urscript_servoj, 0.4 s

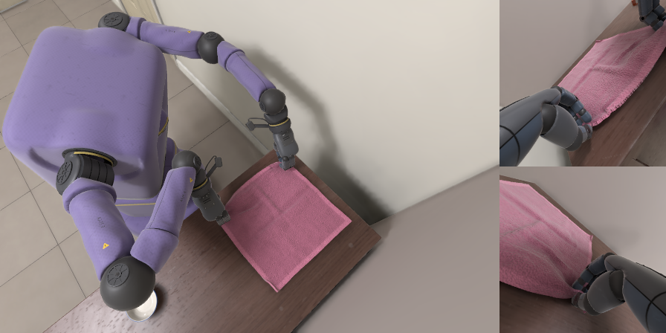R joints 135 55 -120 142 70 -108 144, 456 -319 18, 3 -8 -100, 46 -88 8, 1, tips 16 29 106, 26 46 107, 7 46 107. L joints 104 -8 -84 51 88 -52 -8, 653 -154 16, 3 -7 -100, -43 90 -7, 1, tips 18 -34 103, 26 -51 105, 7 -51 105. Torso joints 139. Camera 564 -497 776, -2 40 -92, 100 -3 -4
servoj([2.3611, 0.9621, -2.1011, 2.4733, 1.2293, -1.8879, 2.5109]) # right
rq_move(252) # right
set_thumb([0.016, 0.029, 0.106]) # right
set_index([0.026, 0.046, 0.107]) # right
set_middle([0.007, 0.046, 0.107]) # right
servoj([1.8230, -0.1378, -1.4594, 0.8834, 1.5407, -0.9125, -0.1328]) # left
rq_move(251) # left
set_thumb([0.018, -0.034, 0.103]) # left
set_index([0.026, -0.051, 0.105]) # left
set_middle([0.007, -0.051, 0.105]) # left
set_torso([0.139])

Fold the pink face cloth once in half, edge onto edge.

servoj([2.4217, 1.0110, -2.0668, 2.4725, 1.2530, -1.8945, 2.3883]) # right
rq_move(255) # right
set_thumb([0.018, 0.047, 0.101]) # right
set_index([0.026, 0.035, 0.102]) # right
set_middle([0.007, 0.039, 0.104]) # right
servoj([1.8701, -0.1626, -1.4449, 0.8552, 1.5254, -0.9368, -0.0608]) # left
rq_move(255) # left
set_thumb([0.018, -0.040, 0.102]) # left
set_index([0.026, -0.044, 0.103]) # left
set_middle([0.007, -0.048, 0.105]) # left
